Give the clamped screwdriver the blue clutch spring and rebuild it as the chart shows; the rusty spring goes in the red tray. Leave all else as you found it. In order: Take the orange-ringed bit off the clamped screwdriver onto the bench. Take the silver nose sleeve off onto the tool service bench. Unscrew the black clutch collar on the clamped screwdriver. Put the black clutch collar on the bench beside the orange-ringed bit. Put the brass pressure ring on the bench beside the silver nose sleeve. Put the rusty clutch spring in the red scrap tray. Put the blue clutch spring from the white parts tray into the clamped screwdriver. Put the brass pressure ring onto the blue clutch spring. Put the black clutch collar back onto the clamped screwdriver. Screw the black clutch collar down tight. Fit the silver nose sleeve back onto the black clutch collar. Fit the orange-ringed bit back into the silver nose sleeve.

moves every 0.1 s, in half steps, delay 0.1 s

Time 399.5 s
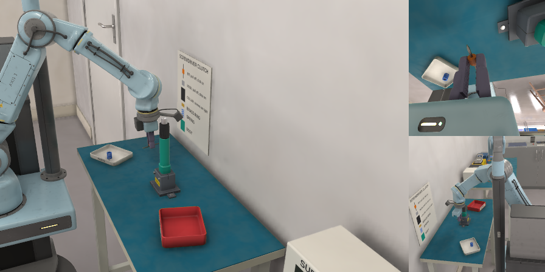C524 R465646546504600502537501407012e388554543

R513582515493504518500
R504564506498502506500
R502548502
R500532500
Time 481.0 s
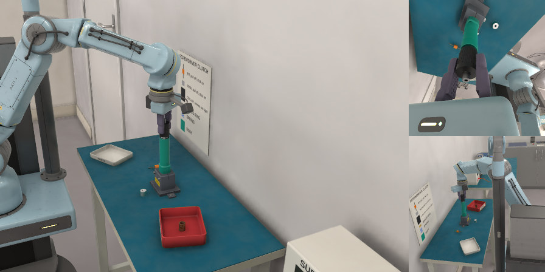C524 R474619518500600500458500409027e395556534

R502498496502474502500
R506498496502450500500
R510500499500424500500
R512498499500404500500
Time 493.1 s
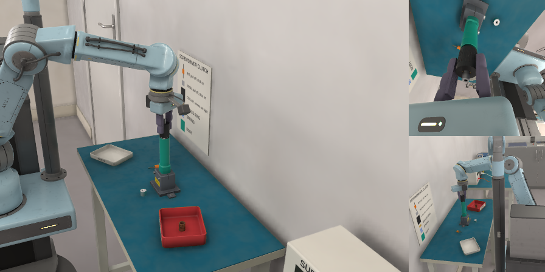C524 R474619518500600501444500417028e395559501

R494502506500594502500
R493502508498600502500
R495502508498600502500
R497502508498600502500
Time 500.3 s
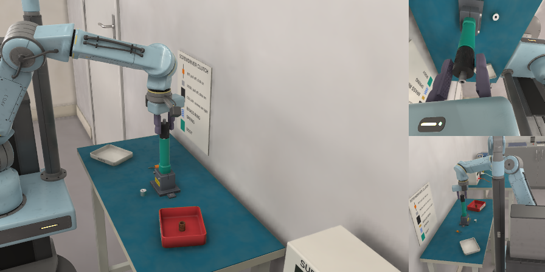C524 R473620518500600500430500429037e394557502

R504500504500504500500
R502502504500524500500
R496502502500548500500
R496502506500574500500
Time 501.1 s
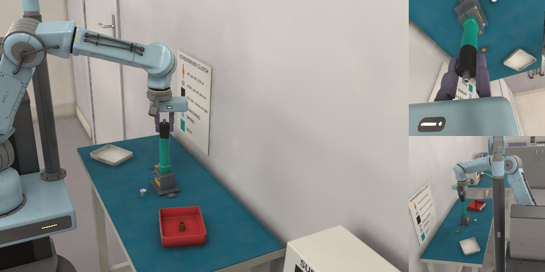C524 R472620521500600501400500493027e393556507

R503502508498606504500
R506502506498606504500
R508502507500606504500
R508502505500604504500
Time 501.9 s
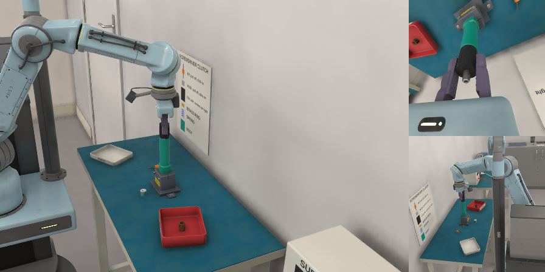C524 R476620524502600500494500600027e395556517

R511504493502608504500
R509504491502610504500
R507504488502610504500
R505504488502608504500
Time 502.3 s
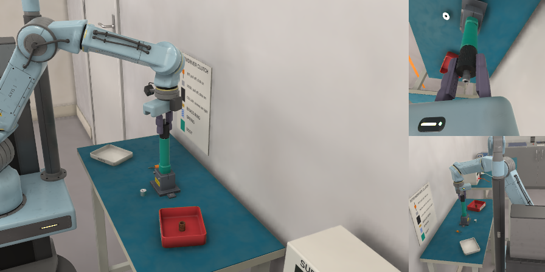C524 R478620523501600499568500573027e397557520

R503504486502608504500
R501504486502610504500
R499504486502612502500
R497504486502612502500
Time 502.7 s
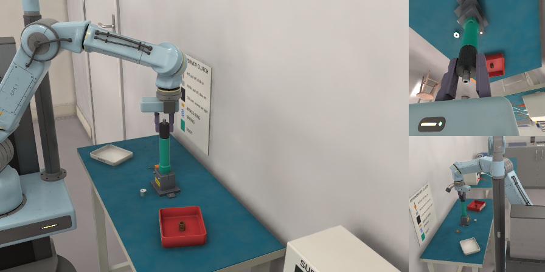C524 R479620521501600499600499491027e398557525

R493504485502614502500
R493504491502606502500
R494504494500586504500
R494504496500562504500
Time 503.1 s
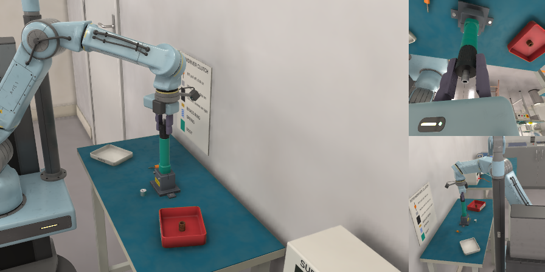C524 R478620518501600500571499429028e397557527

R496504498502532502500
R498504498502512502500
hold
hold
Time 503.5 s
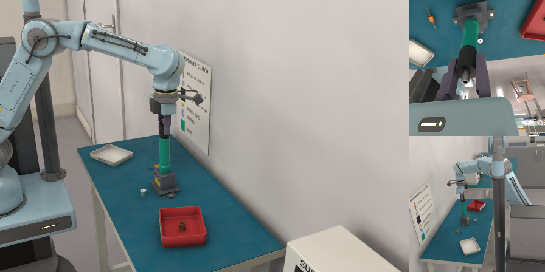C524 R477620518501600500549500413027e397557528

R502502496500502502510
R504500494500498502500
R506500494500478502500
R506500504502452500500
R507500509502426500500
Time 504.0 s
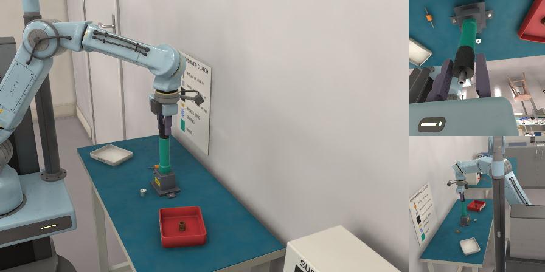C524 R478620517500600500555500416037e398557527

R509500511500406500500
R507500513500398498500
R503498514500396498500
R501498514500396500500
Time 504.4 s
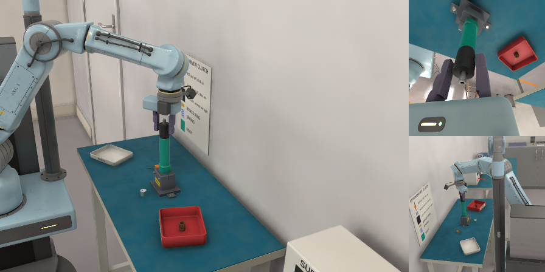C524 R480620520500600500597500477037e399558524

R499500516502394500500
R495500514502396500500
R493500514500396498500
R491500511500396498500
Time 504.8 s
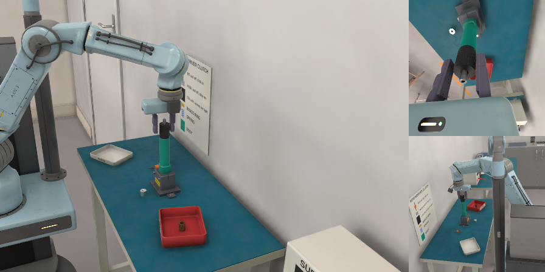C524 R479620523500600500589500545037e399558521

R487500509500396500500
R485500507500396500500
R486500503502400500500
R488500501502416500500
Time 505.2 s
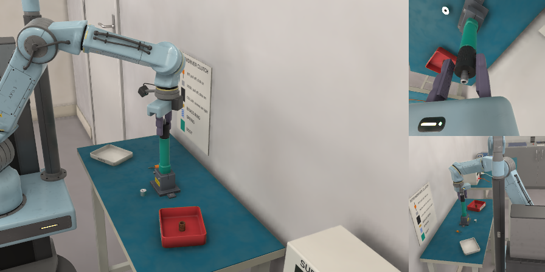C524 R476620525500600500521500598037e396557517

R492500499500438498500
R494500502500464498500
hold
hold
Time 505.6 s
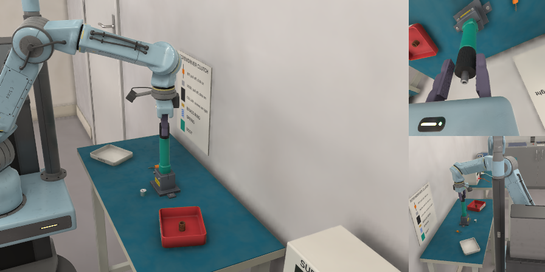C524 R475620525500600500483500599037e395556516

hold
R502500496500500500463
R502500494500504500500
R504500494500524500500
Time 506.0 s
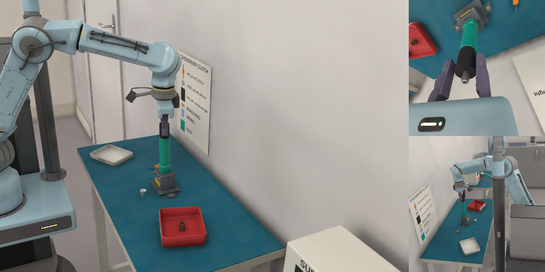C524 R475620525500600500483500598031e395556516

R506500496500548500500
R510500497500574502500
R510500495500594502500
R511502493500604502500
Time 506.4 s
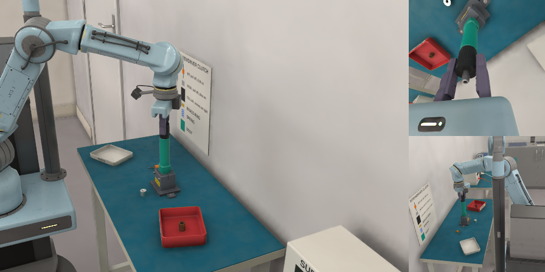C524 R477620524500600499523500597028e396556517

R511502491500606502500
R509502489500606502500
R507502486500608500500
R505502484498606500500
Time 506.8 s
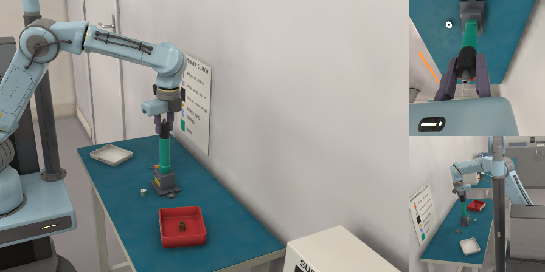C524 R479620523500600501584500555028e398557520

R503502484498602502500
R499502488500588502500
R499502492500566502500
R498502496500536502500
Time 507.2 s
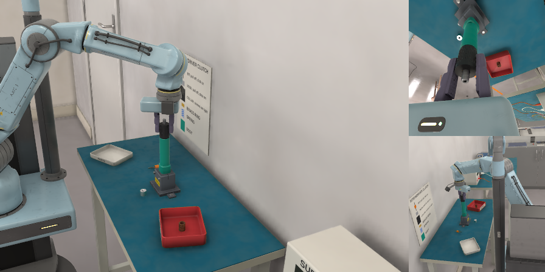C524 R479620520501600501600499491027e398557523

R500502498500516502500
hold
R500502500
R500502500500504502510
hold
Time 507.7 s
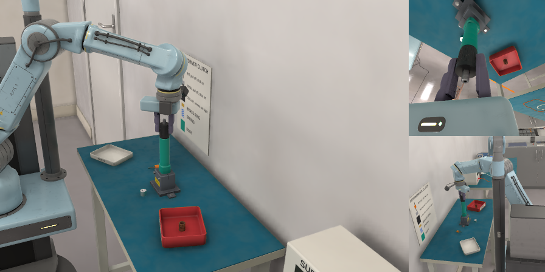C524 R479620520500600501598500482027e398557523

R500500500
R502498500
R504496498
R501490486
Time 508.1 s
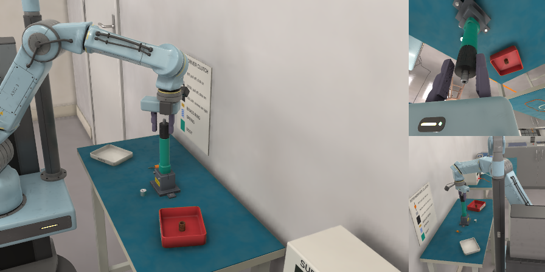C524 R479620520500600501598500481037e399558524

R494486473502504498500
R485492457514514495500
R478504448529524492500
R475528454539534487500
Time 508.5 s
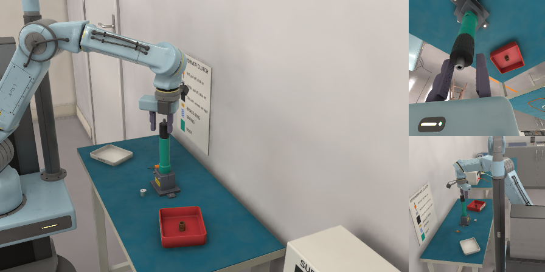C524 R477618513502600508596500473037e395556518

R472548470545542481500
R469560480544544479500
R467564484538544477500
R465566489530542478500
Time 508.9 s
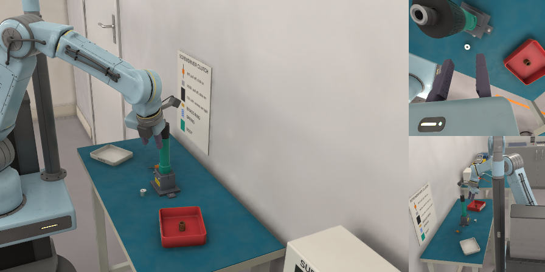C524 R472628507520592533586500448037e388553512

R458572493521542483500
R456576497515542487500e475492480
R462580501509536491500e490500473
R472576500504526494500e506508468
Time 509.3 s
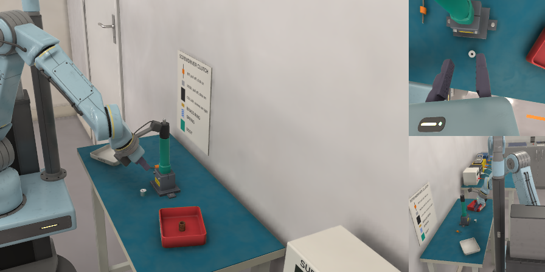C524 R463644505544582537565500424037e381550508

R484560501502514496500e516514469
R494540500502506498500
R500520500
hold
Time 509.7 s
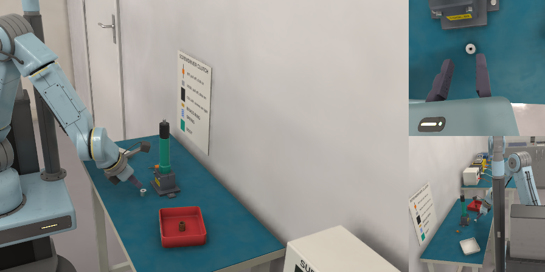C524 R459657505551579533555500416037e384552502

hold
hold
hold
hold
R504508504500500500492
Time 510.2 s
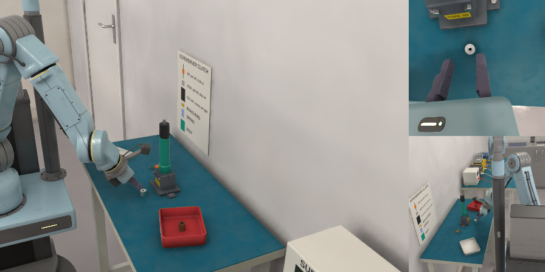C524 R459658505551579533555500416037e384553502

R507516509
R513524511
R517526513
R515522511
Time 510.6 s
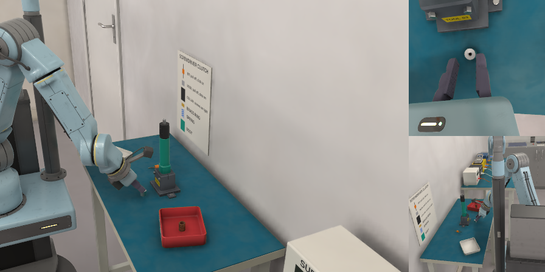C524 R461662507551580533555500416029e387555500

R510516507
hold
R502502500
hold
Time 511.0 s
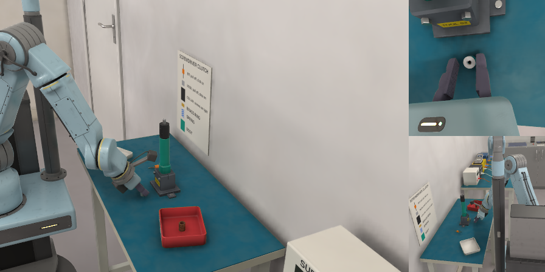C524 R463664508551580533555500416029e391557499

hold
R498500502500500500471
R498500504
hold
R500498502
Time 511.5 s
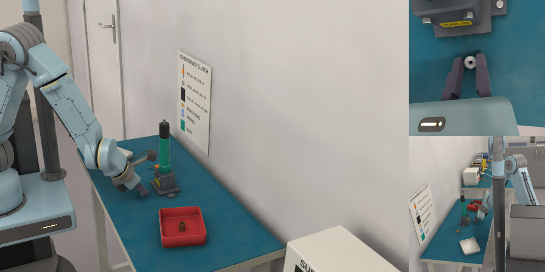C524 R462664509551580533555500416017e391557499

R500486500
R500468500
R502440502
R504416504500498500500
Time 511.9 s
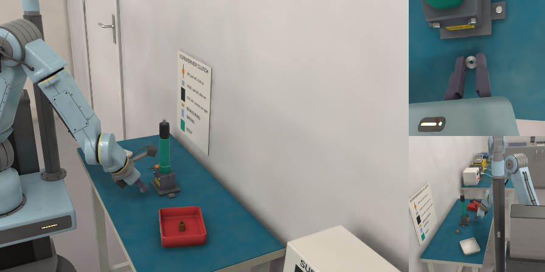C524 R463659509551579533555500416017e389555501

R507400509
R511396509500498502500
R513392511498496502500
R513392511498496500500
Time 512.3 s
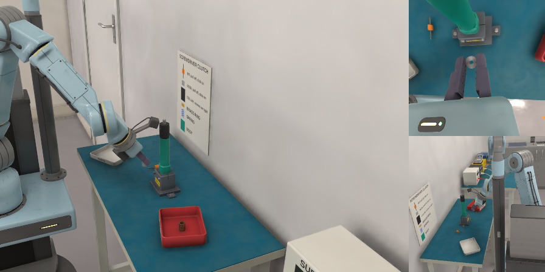C524 R465637511550580534556500417016e378548510

R513390511500496500500
R515394511
R523396516500496500500
R530406522500494500500
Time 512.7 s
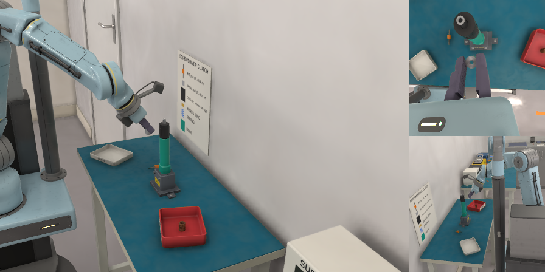C524 R468613513549580535558500419016e369545516

R544442529500492500500
R552482534500492498500
R536514523
R513526509
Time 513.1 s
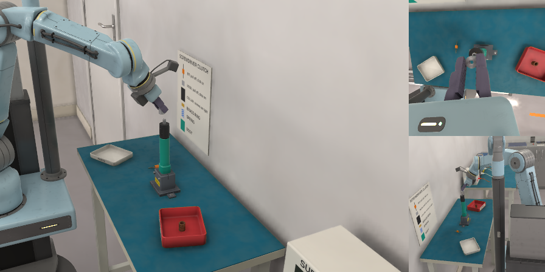C524 R477603519547580537562500422016e374547516

R502520502
hold
hold
R498504500
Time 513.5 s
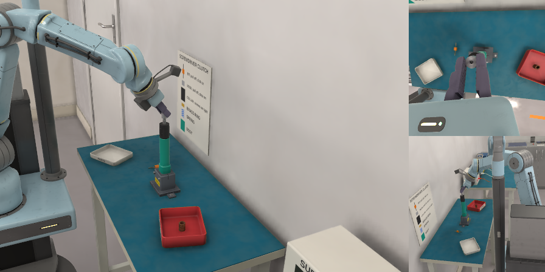C524 R478607520548580538562500422016e376547516

R498508500
R500508500
R500510500
R500514500
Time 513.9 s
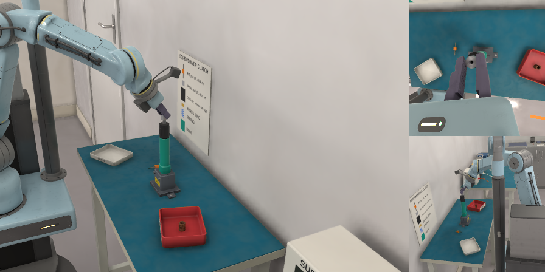C524 R478608520548580537562500422016e376547516

R500514500
R500514500
R500516502500500502500
R502520502
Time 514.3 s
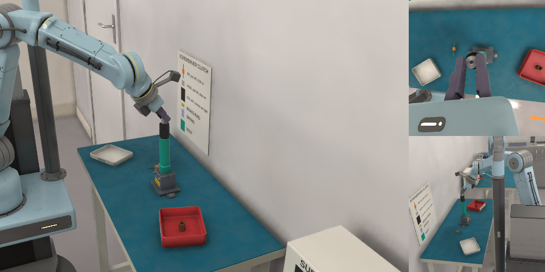C524 R478610520548579538562499422016e376547515

R504526502
R504528502498500504500
R504532504
hold
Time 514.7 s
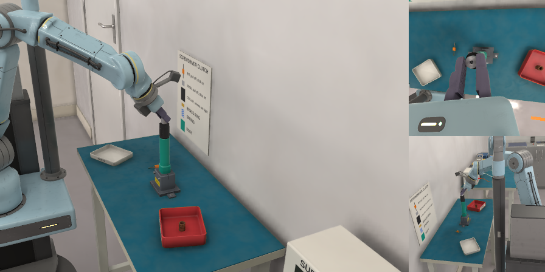C524 R478610520548579538562500422017e377547515

hold
hold
R506532504
R506534504
R506536504498498506500
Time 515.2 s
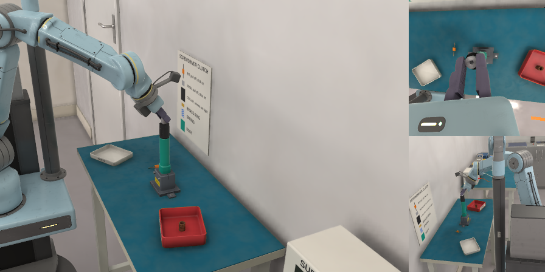C524 R478611520548579538562500422017e377548515

R506536504
hold
R506532504496500504500
hold
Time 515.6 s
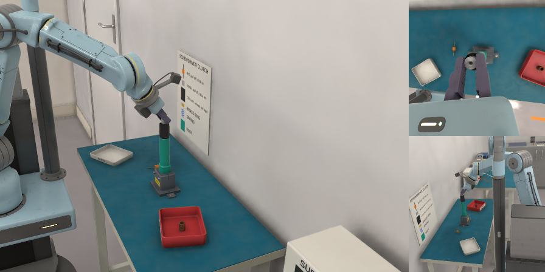C524 R478612520547580538563500422017e378548515

hold
R502516502500500502500
R498504500500500500500
R498500498500500500500
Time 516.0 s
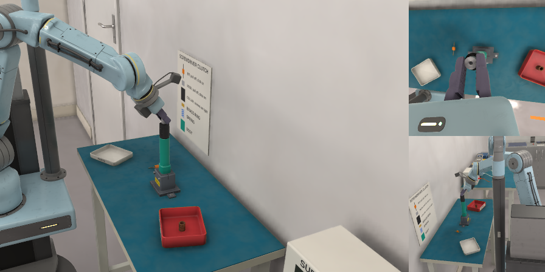C524 R478612520547580538563500422016e377548515

hold
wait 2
R500500500500500500510
hold
hold
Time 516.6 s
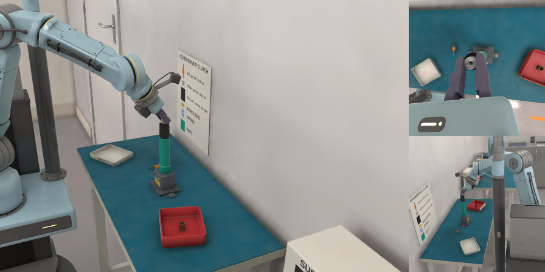C524 R478612520547580538563500422016e377548515

hold
hold
hold
hold
hold
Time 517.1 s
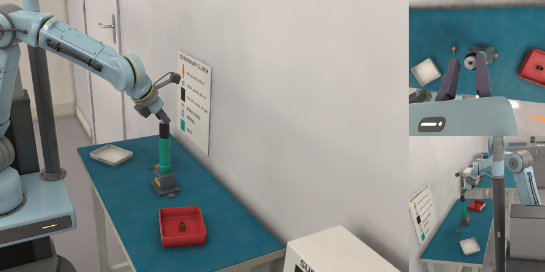C524 R478612520547580538563500422027e377548515

hold
R502502498
R502496496
R500486496
R500480498
R500478500
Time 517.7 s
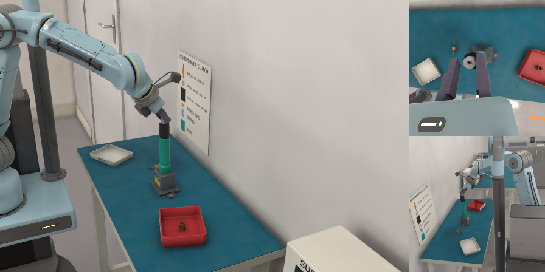C524 R478610519547580538563500422027e377548515

R500484500
R500492500
hold
hold
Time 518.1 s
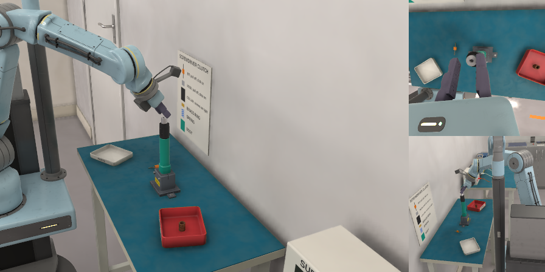C524 R478607519547580538563500422027e376547515

hold
R493502508500500500473
R487502513
R489500511
hold
